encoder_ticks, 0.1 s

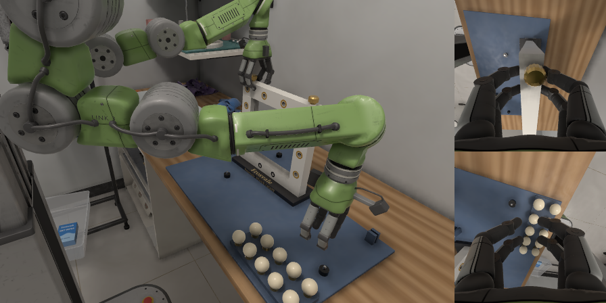R joints 28 -22 95 22 138 122 -88, 433 -386 955, -5 4 -100, -95 -31 3, 25, tips 18 -21 146, 18 20 146, -18 20 146, -18 -20 146. L joints -8 29 60 24 120 147 -48, 622 120 1109, 2 0 -100, 100 5 2, 26, tips 19 22 145, 18 -20 144, -18 -20 144, -18 22 145. Torso joints 798. Base. Camera 40 -646 1391, 46 74 -50, 86 -52 2
2371,1796,3133,2298,3622,3438,1044,25,18,-21,146,18,20,146,-18,20,146,-18,-20,146,1955,2381,2736,2316,3416,3723,1497,26,19,22,145,18,-20,144,-18,-20,144,-18,22,145,798,0,0,2048

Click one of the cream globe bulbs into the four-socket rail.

2315,1777,3140,2273,3621,3440,922,7,18,-18,145,18,14,144,-18,14,144,-18,-15,144,1956,2378,2713,2324,3427,3711,1508,12,19,-17,122,18,29,109,-18,27,110,-18,-28,109,797,0,0,2048
